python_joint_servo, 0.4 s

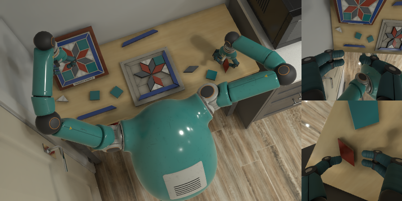R joints 105 132 -83 134 104 -74 -13, 314 -434 24, 0 1 -100, 79 61 0, 43, tips 0 -31 130, 12 29 131, -12 30 131. L joints 30 144 27 80 -38 112 -66, 395 330 368, 1 0 -100, 0 -100 0, 32, tips 0 25 129, 12 -24 131, -12 -24 131. Torso joints 326. Base. Camera -371 125 1649, 36 -7 -93, -34 -94 -6
right.servo_j([1.833, 2.303, -1.450, 2.336, 1.818, -1.291, -0.223])
right.gripper.move(0.043)
right.move_thumb(0.000, -0.031, 0.130)
right.move_index(0.012, 0.029, 0.131)
right.move_middle(-0.012, 0.030, 0.131)
left.servo_j([0.523, 2.518, 0.478, 1.401, -0.659, 1.952, -1.147])
left.gripper.move(0.032)
left.move_thumb(0.000, 0.025, 0.129)
left.move_index(0.012, -0.024, 0.131)
left.move_middle(-0.012, -0.024, 0.131)
torso.move(0.326)
base.move(0.000, 0.000, 0.000)

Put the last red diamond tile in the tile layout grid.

right.servo_j([1.816, 2.323, -1.474, 2.335, 1.802, -1.270, -0.266])
right.move_thumb(0.000, -0.030, 0.130)
right.move_middle(-0.012, 0.029, 0.131)
left.move_thumb(0.000, 0.025, 0.130)
